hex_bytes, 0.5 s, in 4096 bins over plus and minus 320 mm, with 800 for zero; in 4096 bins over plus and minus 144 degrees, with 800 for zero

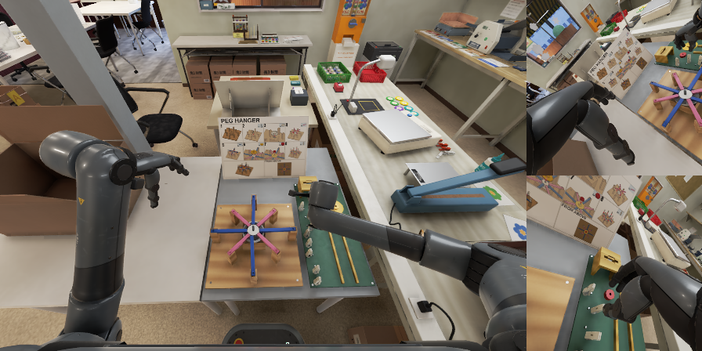R 191 648 433, 0 100 -1, 34 1 94, 34, tips 17 22 123, 26 72 125, 6 72 125, -13 40 67. L -254 417 331, -1 100 -1, -33 -1 -94, 96, tips 17 13 122, 29 -106 123, 6 -107 125, -18 -107 121. Base. Head 0 49. Camera 759, 0 75 66, 100 0 0

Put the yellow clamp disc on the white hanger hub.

5ED9CF8F67FD7FE864A5A800800800800800800800800800800800800800800800800800800000800800800800800800800800800800800800800800800800800
